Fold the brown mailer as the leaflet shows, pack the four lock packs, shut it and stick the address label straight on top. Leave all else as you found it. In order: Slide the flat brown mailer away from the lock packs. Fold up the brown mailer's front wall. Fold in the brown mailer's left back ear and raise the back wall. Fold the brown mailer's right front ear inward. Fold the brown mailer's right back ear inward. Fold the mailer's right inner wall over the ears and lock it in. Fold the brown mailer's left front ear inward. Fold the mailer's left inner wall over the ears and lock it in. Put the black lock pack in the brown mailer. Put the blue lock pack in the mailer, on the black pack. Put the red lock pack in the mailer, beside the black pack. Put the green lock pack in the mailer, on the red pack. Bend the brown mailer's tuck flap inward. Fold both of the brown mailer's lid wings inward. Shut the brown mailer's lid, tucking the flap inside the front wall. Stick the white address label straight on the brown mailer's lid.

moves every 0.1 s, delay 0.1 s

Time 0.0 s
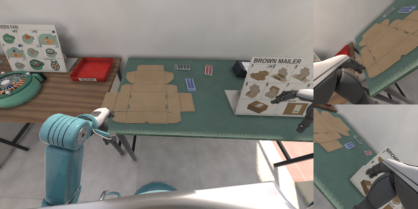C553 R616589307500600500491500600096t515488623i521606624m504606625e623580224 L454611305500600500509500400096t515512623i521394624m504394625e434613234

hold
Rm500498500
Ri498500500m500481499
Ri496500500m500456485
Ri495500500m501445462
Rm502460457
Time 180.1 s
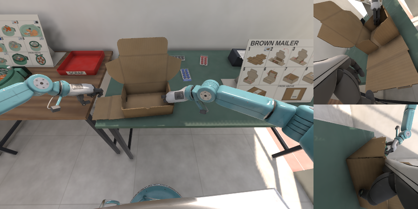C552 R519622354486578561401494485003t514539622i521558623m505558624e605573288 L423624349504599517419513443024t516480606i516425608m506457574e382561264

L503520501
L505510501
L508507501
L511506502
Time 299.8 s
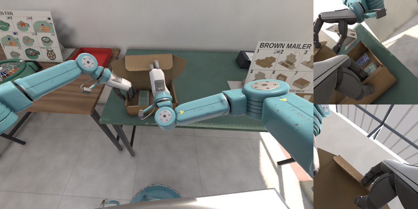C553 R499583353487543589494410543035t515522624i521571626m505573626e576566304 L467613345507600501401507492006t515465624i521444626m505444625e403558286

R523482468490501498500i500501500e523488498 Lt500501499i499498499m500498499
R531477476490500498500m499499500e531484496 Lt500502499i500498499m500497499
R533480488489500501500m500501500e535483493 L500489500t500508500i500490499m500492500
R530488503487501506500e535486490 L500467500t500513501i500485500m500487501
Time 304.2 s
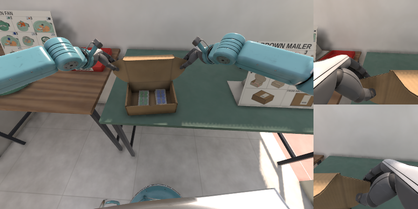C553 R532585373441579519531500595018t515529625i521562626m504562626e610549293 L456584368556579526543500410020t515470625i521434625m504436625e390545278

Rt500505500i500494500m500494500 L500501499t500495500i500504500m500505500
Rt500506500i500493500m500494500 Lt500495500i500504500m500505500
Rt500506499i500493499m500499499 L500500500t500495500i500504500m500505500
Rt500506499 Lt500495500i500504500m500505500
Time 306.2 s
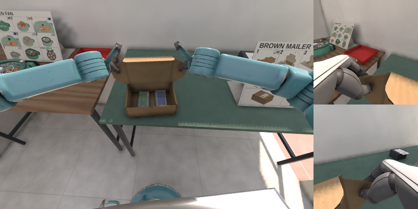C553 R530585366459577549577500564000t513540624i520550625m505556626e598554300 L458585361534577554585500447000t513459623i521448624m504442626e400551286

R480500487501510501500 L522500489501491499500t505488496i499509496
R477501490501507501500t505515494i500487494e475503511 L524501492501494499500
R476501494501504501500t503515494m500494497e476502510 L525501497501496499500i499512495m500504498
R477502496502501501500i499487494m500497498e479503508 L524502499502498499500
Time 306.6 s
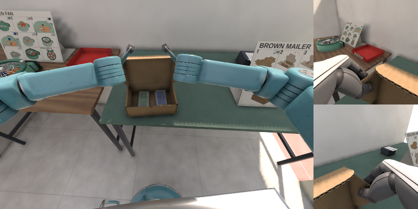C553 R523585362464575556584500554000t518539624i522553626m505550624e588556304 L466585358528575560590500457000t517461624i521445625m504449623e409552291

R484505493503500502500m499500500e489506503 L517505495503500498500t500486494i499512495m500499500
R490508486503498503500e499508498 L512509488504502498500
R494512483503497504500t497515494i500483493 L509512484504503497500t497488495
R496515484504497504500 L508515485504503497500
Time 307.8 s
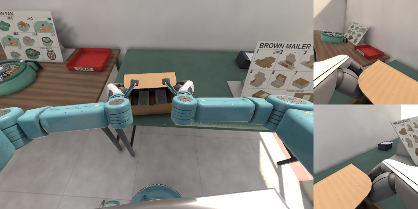C552 R522597349458558569585499553001t516540624i523558627m504553625e591572297 L469597345533558575591501459001t516460623i522441626m504446624e408570284

R497515496501496502500 L503516497501504498500e497515488
R496509499
hold
hold
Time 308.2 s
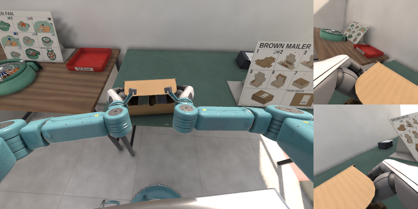C552 R522601347456554571585499553001t515539624i523558627m504553625e593578292 L469600344535554577591501458002t515460623i522442626m504446624e406577279

L505505501
R496504501t500507498i498490497m500498500 L504505501t499494498i499509497m500501500
R497504501t501500500i500499500m500499500e503503496 L503505501t500501500i500501500m500501500e499503497
R499504501t500499500i500501500m500501500e504505494 L501505502i500499500m500499500e498505495
R500503501t500499500i500501500m500502500e504505494 L500503502t500501500i500499500m500498500e498506494
R501502501t499498499i500501499m500503499e504505494 L499502501t500501500i500498500m500497500e498506494
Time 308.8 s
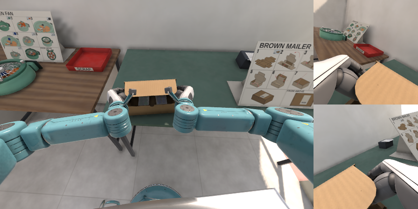C553 R522601347455555570584500554005t516537624i524560628m504554625e593580290 L469601343536555576590500457005t515462623i523440627m504445624e406578277

R502501501i500501499m500503499e504505494 L498502500t500502500i500498500m500497500e498505494
R502501500t499491500i500512499m500509500e503504495 Lt500510501i499491499m500490501e498504495
Rt500485501i499515498m500514501 Lt500515501i500486498m500486501
Rt500487501i498513497m500513501 L500500500t500512501i499488498m500488501
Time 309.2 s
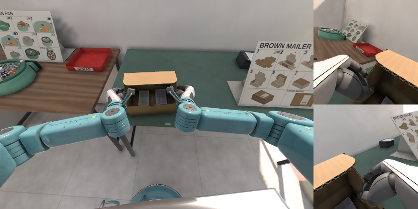C553 R523602347454556569583500556018t515532624i524568627m504561625e594581288 L468602343537556575590500456018t515468624i522433626m504438625e405580275

Rt500493500i498503498 Li499496499
R506497496i499498500 L495497495t500503500i499502500e496503495
R515491489t500499500 L487491487e489508485
R522486483 L481486480e483506480
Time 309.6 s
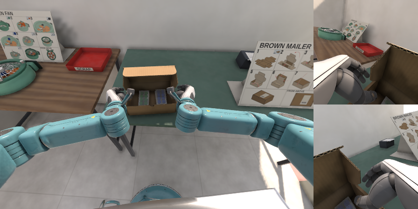C553 R524601346454556569583500556035t515522624i522574625m504572625e595581288 L467601343537556574590500456035t515477624i521426625m504429625e405581274

R523484481 L479484478e480499481
R521484490498497498500i500499500 L481487484500503503500m501499500
R517482506494492495500 L486492495499509507500
R513480517491488492500 L490496503499514510500
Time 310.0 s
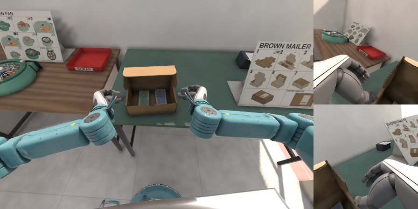C552 R534594340453558566581500558035t515521624i522572625m504572625e607574285 L459595335538557573588503453035t515478624i521428625m504428626e394579266

R511480519490487492500 L491497505499516511500
R510479519490487492500 L490497504499516511500
R509478518490487492500 L491496504499516511500
R504476517490486492500 L491496505499516512500
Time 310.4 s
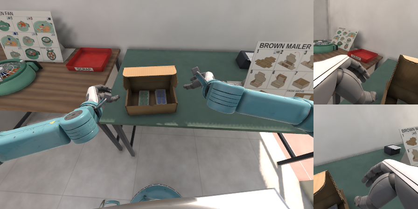C553 R538586348450572548569500572035t515521624i522572625m504572626e614562286 L455594336543565563574515434035t515478624i521428625m505428626e385571261

R498475514490486492500e499474511 L491497505499516512500e482476491
R492474511491487492500 L491497504499516511500
R487475507491487492500 L491497504499516511500
R484477504490487492500 L491497504499516511500
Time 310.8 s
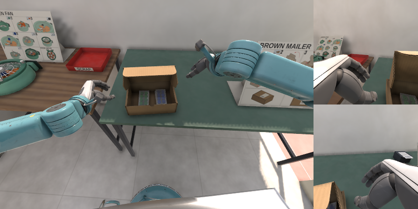C553 R537576352452583527554504584035t515521624i522572625m504572626e611552291 L451593337545573551553525419035t515478624i521428625m505428626e378561257

R482478503490487492500 L492496505499516511500
R479480503490487492500 L492496504499516511500
R477482504490486492500 L492497504499515511500
R476486505491486492500 L491497504500515511500
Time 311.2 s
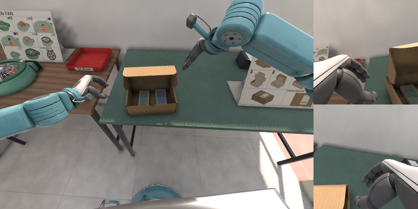C553 R530568353458590508540511591035t515521624i522572625m504572626e604547298 L448592339543580541531530410035t515478624i521428625m505428626e375556255

R474490505491487492500 L491497504500516511500
R472495506491487491500 L492497503499516512500
R471499507491487492500 L492497503499516512500
R472503507491487492500e462487513 L492498503499516511500
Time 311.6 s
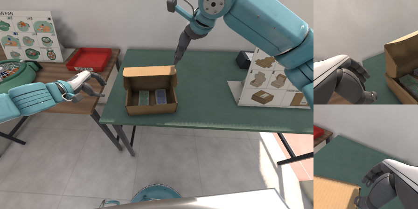C553 R518564354471595485520521596035t515521624i522572625m504572626e586540307 L444591340536588530501532405035t515478624i521428625m505428626e373548253

R472505507490487492500e460487510 L492498502499516511500
R472505507491487492500 L492498502499516512500
R471506507491487492500 L492499501499516512500
R471507507491487492500 L492500501499516512500
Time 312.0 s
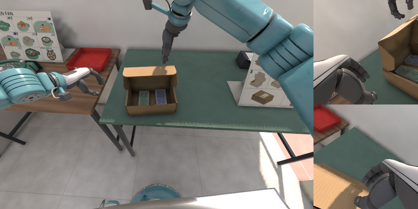C553 R508566356485594469507532594035t515521624i522572625m504572626e573536310 L441590340529593523478529407035t515478624i521428625m505428626e373544254

R471505507491487492500 L493499501499516512500
R478504505493490494500 L493499500499516512500e502488506
R490502502497495497500 L493500499499516511500
R499501501 L494500499500512509500
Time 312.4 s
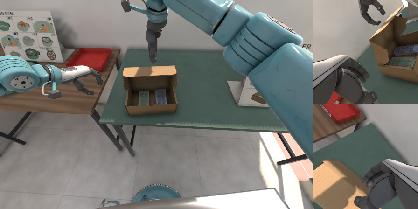C553 R497568358502590456494544589035t515521624i522572625m504572626e551531310 L438590340517597516453522415035t515478624i521428625m505428626e374539256

L498500500500506505500
hold
hold
hold
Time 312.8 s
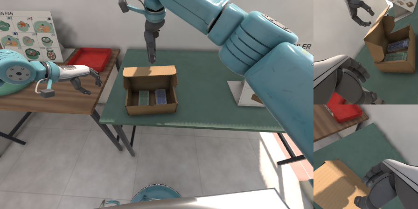C553 R497568358503590456494545589035t515521624i522572625m504572626e550531310 L436590340511598514442518421035t515478624i521428625m505428626e374538257

Rt500497500i500503500m500503500 L508512482501507499500
Rt500491500i500509500m500509500 L517523464502515497500
Rt500486500i500514500m500514500 L522529456503518496500
Rt500488500 L524529459503518495500
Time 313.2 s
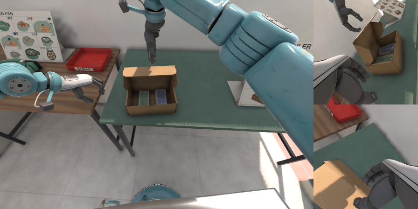C553 R497568358503590456494545589047t515516624i522578625m504578626e550531310 L440596331515598515432521430035t515478624i521428625m505428626e373540254

L532529468502518496500
L540527480502518496500e508512518
Rm500501500 L547525493502518496500
R500501500 L550523502503517496500
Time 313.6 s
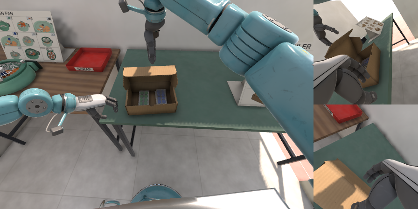C553 R497568358503590456494545589064t515507624i522586625m504586625e550531310 L455608319524596513418527450035t515478624i521428625m505428626e373545254

R498506499498500500500 L552522505503517496500
R497513498495499500500 L549520506503517496500
R497516497494499500500 L534514507502511497500
R497517496494499499500e491502498 L518507507
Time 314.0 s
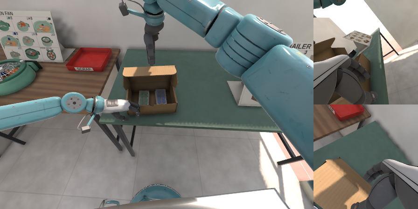C553 R496572357503587451493549587065t515506624i522586625m504587625e547533309 L477617321533594509410534473035t515478624i521428625m505428626e386559270

R497516496494500499500e489500498 L510503507
R497514496496500500500e493504499 L508503507
R498513494503500500500e514512503 L508503507
R500511491510500501500 L508502506
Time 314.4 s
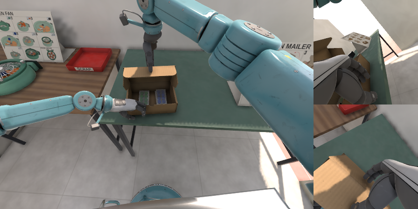C553 R495578356504584446493554584065t515506624i522586625m504587625e545534309 L481619324533594510410534473035t515478624i521428625m505428626e389560273

R502511488515500501500 L506502504
R502513486517500501500 Lm499500500
R501518485518500501500i499500500 L501500502m499499500
R501521485518500502500
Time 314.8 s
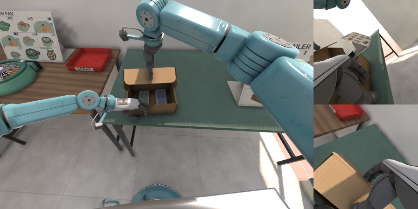C552 R495583352503596471493529595067t515506624i521588625m504589625e562541311 L483619326533594510410535474035t515478624i521428625m505429625e391561275

R501523486517500502500i499499501 Lm499498500
R501525489515500501500t501501501i500498501m500497500
R501522494515500501500t501503501e512511498
R501524496514500501500t501503500i501500500e510511498 Lm499498500
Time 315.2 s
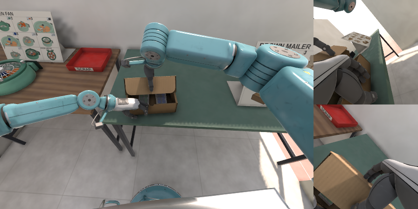C552 R496590348501600493492508599069t515504624i521588626m504588625e568545311 L483619326533594510410535474035t515478624i521428625m504429625e391561275

R501523496515500501500t500508500i500498500
R501522494517500501500t500509500i500497500
R501522492518500501500t500508500m500498500
R501522492518500502500t500505500i500497500
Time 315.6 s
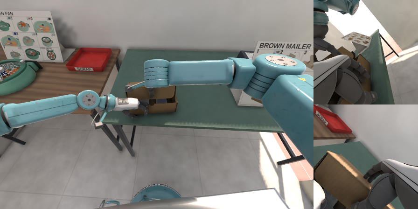C552 R496598347499599517492483598065t515507624i521587626m504587625e572550310 L483619326533594510410534474036t515478624i521428625m503427625e391561275

R501519494515500501500 Lm500499501
R500512497508500500500i500498500
Rt500502500i500499500m500499500
Rt500501500 Lm501500500
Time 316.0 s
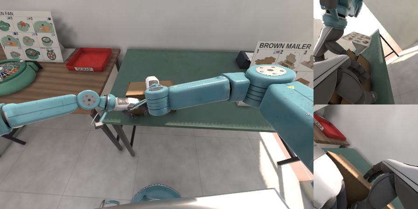C552 R496603345497594535492465593064t515508624i521587625m504587625e572557308 L483619326533594510410534474036t515478624i521428625m503427626e391561275

Ri500501500
R500503501t501500500 Lm501501500
Rm500500501
R500503501498500500500t500501500
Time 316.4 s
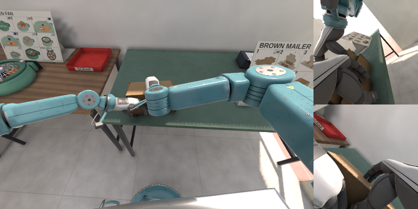C552 R496603345497594534492465594067t515506624i521588625m504588625e572557308 L483619326533594510410534473036t515478624i521428625m505427626e391561275

R500502499493500499500t500501500m500499500
R500501496487500499500t500501500m500499499e500493502
R500500494483500498500t500501500i500501500m500499499e499491502
R500500493482500498500t500501500m500498500e499492502 L499500500
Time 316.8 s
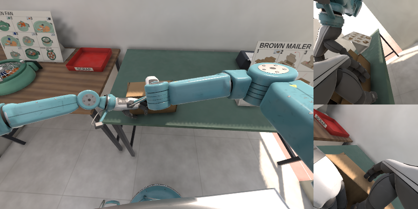C553 R496603343498597523492476597071t515504624i521590625m504591625e572555308 L483619326533594510410534473035t515478624i521428625m505428626e391560275

R500499493482500498500t500499500 L487496493499495501500m499500499e488484494
R499499493482500499500t500499500i500499500 L471490483498490503500
R499501494485500499500 L462484479498487503500
R500505495489500499500m500496500 L461482481497486503500
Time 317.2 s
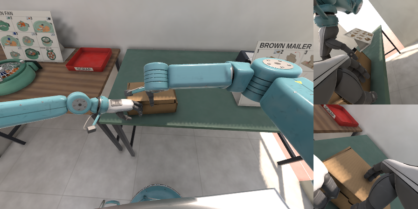C553 R496602339500600499492501600071t515505624i521590625m504592625e572552309 L475616321529595512412532465035t515478624i521428625m504428625e386554272

R500509497491500499500 L460481488497485503500
R500510498492500500500m500496500 L460479495497485503500
R501509498495500500500 L460477503497486503500
R501507499m500499500 L462476509497486504500
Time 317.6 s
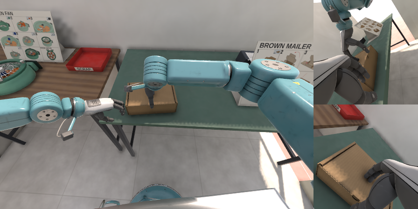C552 R496605338500599487492513599070t515504624i521591625m504588625e571553309 L456606318522597514422526443035t515478624i521428625m504428625e373543255

R501507500i500497500m500501500 L465476517497486504500
Ri500497501 L468477524497486504500
L471479531498486503500
Ri501497501 L474481534498486503500e503489508
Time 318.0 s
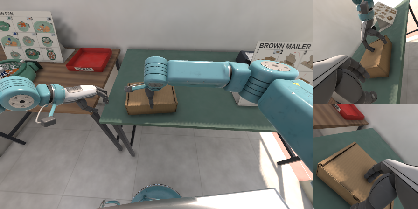C552 R496605338500599488492512599070t515504624i520590625m504589625e571554309 L441597327514598514434520428035t515478624i521428625m504428625e371539251

L483487525498490503500
hold
Ri501497500
hold
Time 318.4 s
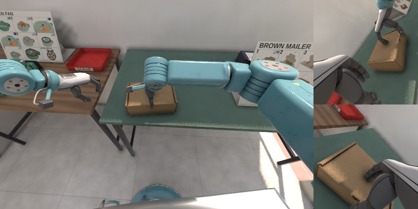C552 R496605338500599488492512599070t515504624i521590625m504589625e571554309 L437593333510599513440517422035t515478624i521428625m504428625e372537254

hold
R504487497498499499500i501496501 L485494507503498493500t500503500i500497500m500497500
R508470496498496499500 L470488513505495486500
R511468496500490499500i500499500 L462484515506493483500
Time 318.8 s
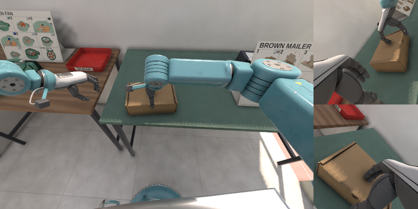C553 R497602337500599487491513599068t515504624i522587626m504589625e571553309 L433592335516597516443523421038t515479624i521426625m504426625e372537251

R513481494501485499500i499502499 L463484515507492484500
R515491494502482500500e526491496 L463485515507492484500t500501500
R516494494502481501500i500502500m500500501 L464486515507491484500
R516495493501481501500 L464486514508491485500
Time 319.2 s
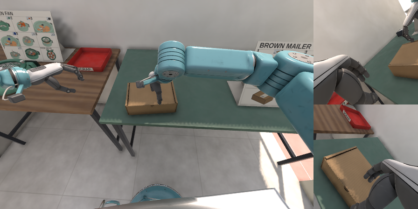C553 R503594334504599490466510593069t515504624i521589625m504589625e584547308 L417584342539587530463544418041t515481624i521425625m504425625e369541242

R516496493501481501500 L465486514508491486500
R516497493501481501500 L466486514508490485500
R517498493502482501500 L469488513507490486500
R517498493501482501500 L480493508505494492500
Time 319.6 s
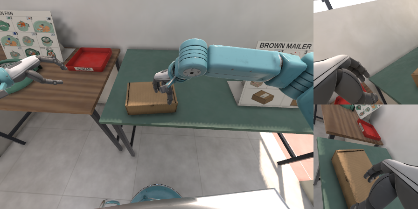C553 R509592332505600493444508582070t515504624i521589625m504589626e592547304 L404578348549576543482557420042t515481624i521425625m504425625e369545239

R517498492501481501500 L493497503502498497500
R517498493501481502500
R517498493501481502500
R517498493501482502500
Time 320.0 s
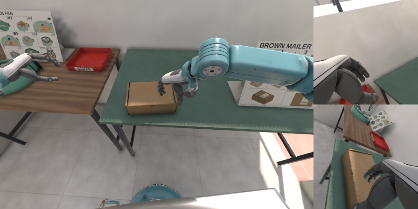C553 R516591329504600497424505564070t515504624i521589625m504589626e603547299 L401576349551572547488560421042t515481624i521425625m504425625e369546239

R517498493501481501500
R517499492500481501500
R517498493500481502500e515495487
R517498493501481502500
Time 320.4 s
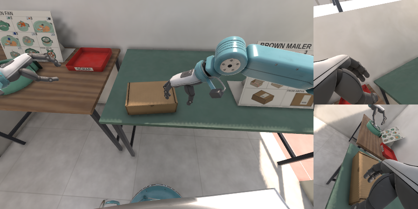C553 R524590325502600499408502538070t515504624i521589625m504589626e613546291 L401577349551572547487560421042t515481624i521425625m504425625e369546239

R516498494501483502500
R510500496500489501500
hold
hold
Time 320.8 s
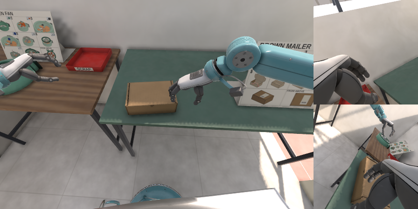C553 R529590324500600500402500522070t515504624i521589625m504589626e616546288 L401577350551572547487560421042t515481624i521425625m504425625e369547239

hold
hold
B501498497
B506493489
B512484478
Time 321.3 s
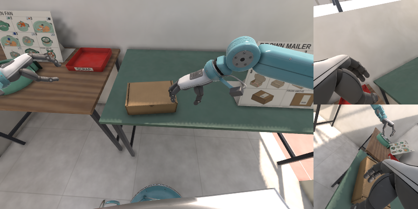C552 R529590324500600500403500522070t515504624i521589625m504589626e617546288 L401577350551572547487560421042t515481624i521425625m504425625e369547239

B517476467
B522468456
B527461447
B531455439
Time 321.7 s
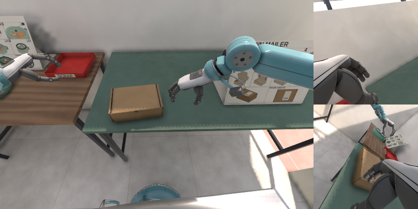C552 R529590324500600500403500522070t515504624i521589625m504589626e617546288 L401577350551572547487560421042t515481624i521425625m504425625e369547239

B533451433
R501500500 B535448429
B536446426
B536445425
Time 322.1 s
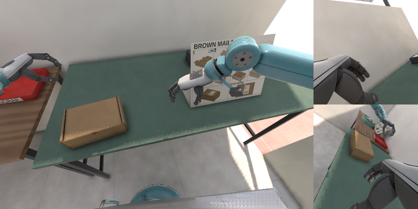C553 R529590324500600500403500522070t515504624i521589625m504589626e616546288 L401577350551572547487560421042t515481624i521425625m504425625e369547239

B535445425
B534447428
B533451433
B530456439
